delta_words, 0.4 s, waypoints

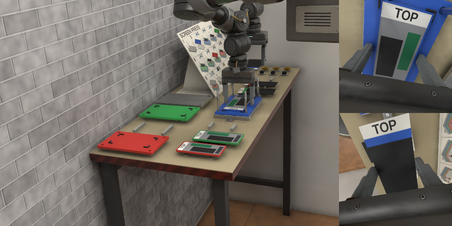R 297 437 1696, -1 100 0, -91 -1 43, 72. L 211 532 1514, 0 100 0, -91 0 42, 86. Base. Camera 569, -3 35 94, 100 9 0

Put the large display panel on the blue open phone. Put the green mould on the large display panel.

R right 0 close 2 L up 28 tipaway 0 B500500500
